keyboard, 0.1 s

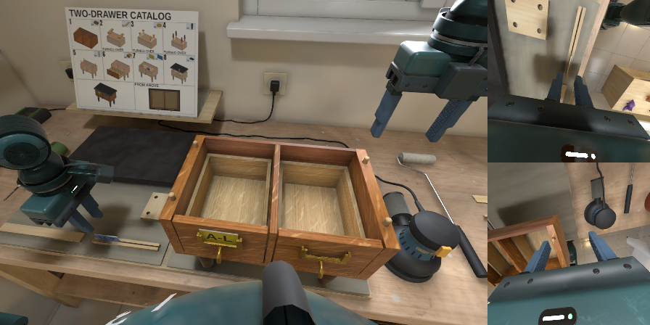R 253 215 285, 0 100 0, 99 0 -13, 74. L -313 413 245, 0 100 0, -13 0 -99, 22. Base. Head 8 45. Camera 540, 0 71 71, 100 0 0

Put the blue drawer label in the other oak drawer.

L> f10
